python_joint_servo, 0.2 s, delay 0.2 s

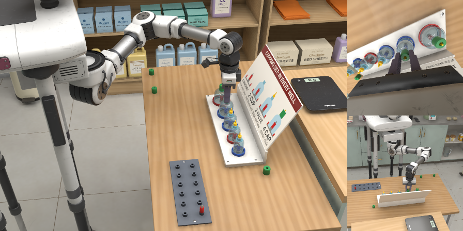R joints -47 102 84 103 77 93 144, 729 -50 99, 0 0 -100, 36 93 0, 23. Torso joints 540. Base. Camera 163 -1193 991, 24 76 -61, 95 -31 -2
arm.servo_j([-0.822, 1.776, 1.471, 1.804, 1.348, 1.616, 2.512])
arm.gripper.move(0.023)
torso.move(0.540)
base.move(0.000, 0.000, 0.000)

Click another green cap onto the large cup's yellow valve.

arm.servo_j([-0.823, 1.772, 1.475, 1.808, 1.353, 1.611, 2.511])
arm.gripper.move(0.032)
